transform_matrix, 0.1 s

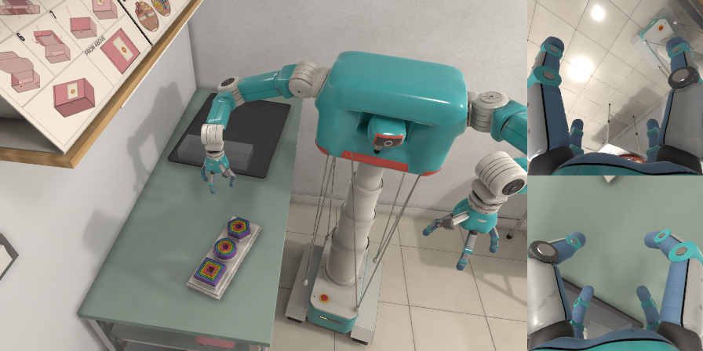R 260 -514 973, 1 1 -100, 3 -100 -1, 85, tips 0 -49 123, 49 0 123, 0 49 123, -49 0 123. L 474 213 1222, 0 0 -100, 0 -100 0, 126, tips 0 73 123, 73 0 123, 0 -73 123, -73 0 123. Base. Camera 1115 -58 1929, -68 -23 -69, -32 95 1
right matrix: 0.999 0.033 0.007 0.260 0.033 -0.999 0.012 -0.514 0.007 -0.012 -1.000 0.973; gripper: 0.085; thumb: 0.000 -0.049 0.123; index: 0.049 0.000 0.123; middle: 0.000 0.049 0.123; ring: -0.049 0.000 0.123
left matrix: 1.000 0.002 -0.003 0.474 0.002 -1.000 0.000 0.213 -0.003 0.000 -1.000 1.222; gripper: 0.126; thumb: 0.000 0.073 0.123; index: 0.073 0.000 0.123; middle: 0.000 -0.073 0.123; ring: -0.073 0.000 0.123
base: 0.000 0.000 0.000

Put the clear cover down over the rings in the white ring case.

right matrix: 0.994 -0.106 0.003 0.212 -0.106 -0.994 0.009 -0.539 0.002 -0.009 -1.000 0.973; thumb: 0.000 -0.050 0.123; index: 0.050 0.000 0.123
left matrix: 1.000 0.002 -0.002 0.474 0.002 -1.000 0.000 0.213 -0.002 0.000 -1.000 1.222
